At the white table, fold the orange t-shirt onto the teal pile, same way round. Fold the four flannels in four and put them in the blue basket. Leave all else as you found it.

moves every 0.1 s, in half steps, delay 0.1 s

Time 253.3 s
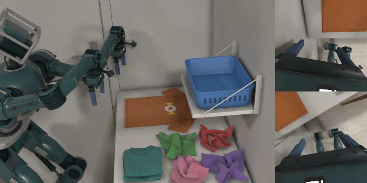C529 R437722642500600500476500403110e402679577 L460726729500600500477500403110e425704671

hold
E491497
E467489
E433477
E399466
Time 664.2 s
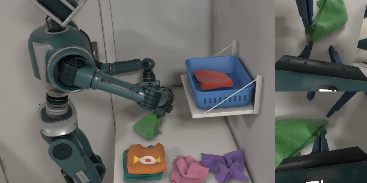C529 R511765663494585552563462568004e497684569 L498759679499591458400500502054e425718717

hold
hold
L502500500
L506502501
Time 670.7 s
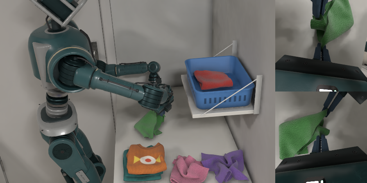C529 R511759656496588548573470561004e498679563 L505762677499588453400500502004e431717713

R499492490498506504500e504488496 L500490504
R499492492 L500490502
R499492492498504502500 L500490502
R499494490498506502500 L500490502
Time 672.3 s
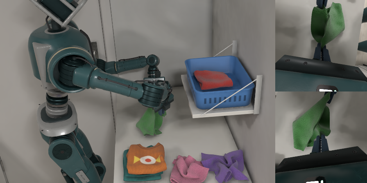C529 R510753648497590543583478551004e498674556 L505754679499587451400500502004e431716716

R499494492498506502500 L500490504498498500500
R499494492498506502500 L500490504
R499494492498504502500 L500492502
hold
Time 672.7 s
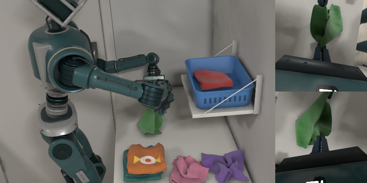C529 R509751646497591542585481549004e498672555 L504752680500587450400500501004e431716716

hold
hold
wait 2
R501494494498504496500 L502492498499500494500
R503486486497510490500 L504484496499500488500
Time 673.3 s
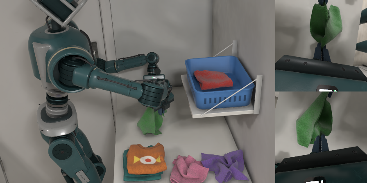C529 R510751645498591541586480548004e498672554 L505751680501587450400501501004e430716716

R506474476497516484500 L506474497500498480500
R508464473496520480500 L510466495498498474500
R509458471496522478500 L513460493497498470500
R508456473496522478500 L517458493497500470500
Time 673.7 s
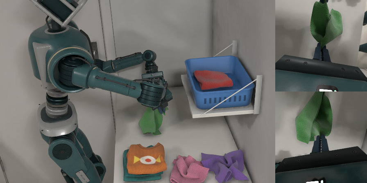C529 R511745641513591539588471539004e497668549 L506745679514585449401516500004e426718718

R508456473496522478500e496482482 L517456493499500470500
R508454473494524477500e499480488 L521454494499498470500
R508452473494524475500 L520452496498498472500
R510450475494522475500 L522448496499498470500
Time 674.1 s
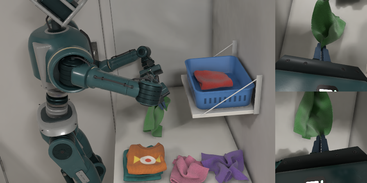C529 R512736635533589532587458526004e496665545 L510736678532580449407537499004e423719718

R516446477496516474500 L528444496501498468500
R522442478494510471500 L533442495503498468500e503502492
R534440479495506469500 L539440495505496470500
R544438480495506469500 L545440496505496470500
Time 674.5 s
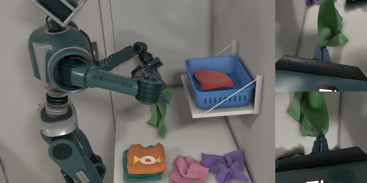C529 R517722630556579524578440519004e496661544 L517722677551570451418558498004e423719718

R550442482494504471500 L548442498505496470500
R551442486494504473500 L548442498504498472500
R543454490496504480500 L538452499504498478500
R531466493497502484500 L528466500501498486500
